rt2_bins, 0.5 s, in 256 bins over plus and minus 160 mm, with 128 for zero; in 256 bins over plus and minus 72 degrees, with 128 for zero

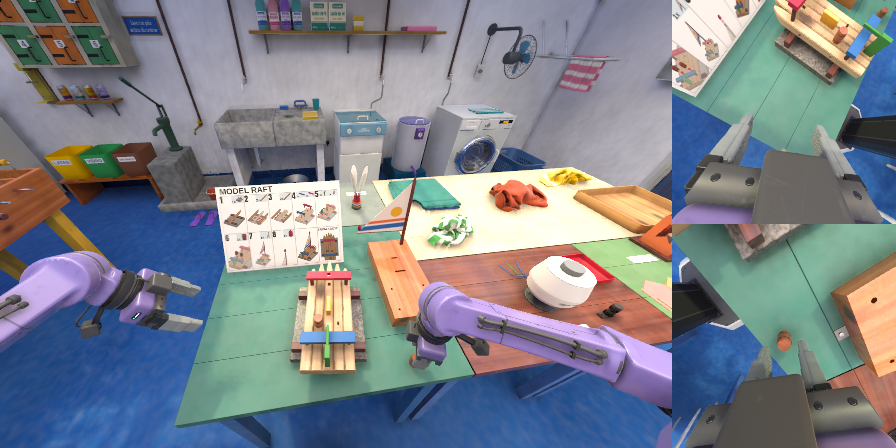R 349 -214 64, 0 0 -100, 96 -29 0, 39. L 422 311 185, 23 -49 -84, -91 -42 0, 84. Base. Head -2 39. Camera 136 -3 655, 77 -3 -63, -4 -100 0

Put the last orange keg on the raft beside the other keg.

0 128 128 113 128 128 128 149 128 128 128 128 128 128 26 128 128 128 128 128
